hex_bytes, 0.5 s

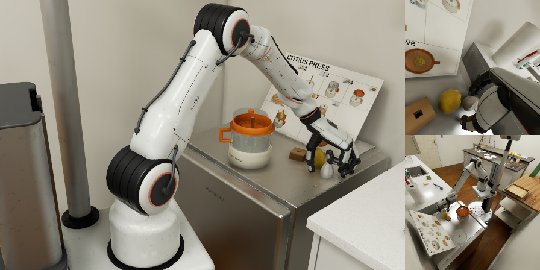R 416 682 1169, 0 100 0, 99 0 -13, 73, tips 22 19 177, 34 112 178, 8 115 178, -14 57 94, -30 55 85. Base. Camera 706, 1 44 90, 100 -2 0

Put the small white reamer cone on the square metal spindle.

7FF7FF80780080080092180183B8018007AC80180C7AE8017F47FF8057FB80E800800800800
